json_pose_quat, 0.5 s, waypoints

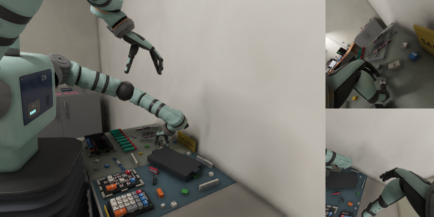R 405 4 1225, 0 0 -100, 100 0 0, 81, tips 13 -10 103, 18 89 104, 3 90 105. L 502 274 810, 0 0 -100, 67 -74 -1, 12, tips 14 -22 91, 14 -57 91, 6 -36 62. Base. Camera 390 -612 1297, 12 95 -30, 99 -12 2
{"right": {"position": [0.405, 0.004, 1.225], "rotation": [0.000, 0.707, 0.707, -0.001], "gripper": 0.081, "thumb": [0.013, -0.010, 0.103], "index": [0.018, 0.089, 0.104], "middle": [0.003, 0.090, 0.105]}, "left": {"position": [0.502, 0.274, 0.810], "rotation": [0.003, -0.934, -0.358, 0.001], "gripper": 0.012, "thumb": [0.014, -0.022, 0.091], "index": [0.014, -0.057, 0.091], "middle": [0.006, -0.036, 0.062]}, "base": [0.000, 0.000, 0.000]}

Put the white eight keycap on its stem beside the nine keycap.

{"left": {"position": [0.502, 0.273, 0.806], "rotation": [0.002, -0.934, -0.356, -0.001], "thumb": [0.014, -0.021, 0.091], "index": [0.015, -0.057, 0.091], "middle": [0.006, -0.036, 0.063]}}
